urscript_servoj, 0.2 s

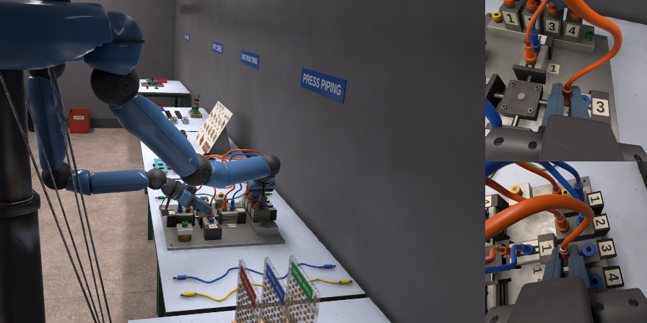R joints 1 37 53 37 -73 -68, 714 -102 929, 31 56 -77, 87 -49 0, 12. L joints -30 -3 97 -2 -36 2, 532 -42 899, 74 -40 -54, -48 -87 -1, 12. Torso joints 738. Base. Camera -473 -1229 1559, 67 68 -29, 72 -69 7
servoj([0.0218, 0.6510, 0.9199, 0.6371, -1.2660, -1.1870]) # right
rq_move(223) # right
servoj([-0.5264, -0.0577, 1.6862, -0.0376, -0.6307, 0.0333]) # left
rq_move(223) # left
set_torso([0.738])
set_base([0.000, 0.000, 0.0000])

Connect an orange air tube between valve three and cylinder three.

servoj([0.0148, 0.6888, 0.8041, 0.6194, -1.2180, -1.2133]) # right
rq_move(255) # right
servoj([-0.5182, -0.0364, 1.6308, -0.0153, -0.6494, 0.0189]) # left
rq_move(255) # left
set_torso([0.736])
set_base([0.000, 0.000, -0.0003])
